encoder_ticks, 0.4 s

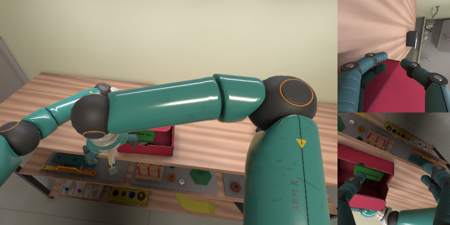R joints 140 45 -82 118 93 -77 -14, 423 47 159, 30 14 -94, -48 88 -2, 99, tips 0 -59 145, 12 57 147, -12 57 147. L joints 100 37 -62 46 -37 59 -85, 681 -45 82, 3 -93 -37, -4 -37 93, 23, tips 0 20 146, 12 -19 146, -12 -20 147. Torso joints 354. Base. Camera 174 -112 578, 71 2 -70, 9 -99 6
3638,2556,1111,3390,3105,1168,1894,99,0,-59,145,12,57,147,-12,57,147,3185,2466,1342,2574,1631,2719,1079,23,0,20,146,12,-19,146,-12,-20,147,354,0,0,2048

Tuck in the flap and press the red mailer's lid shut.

3604,2662,1163,3298,3247,1210,1923,100,0,-60,146,12,58,147,-12,58,147,3185,2465,1342,2572,1632,2720,1079,23,0,20,146,12,-19,147,-12,-20,147,354,0,0,2048
